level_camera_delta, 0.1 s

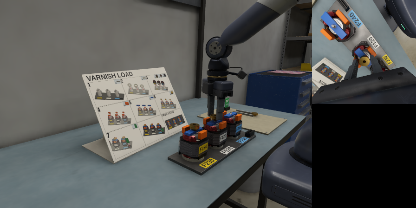R 204 215 697, 1 100 0, 35 0 -94, 38. Base. Camera 331, 0 25 97, 100 0 0

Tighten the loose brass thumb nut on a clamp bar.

R501500500500446501500 B500500500
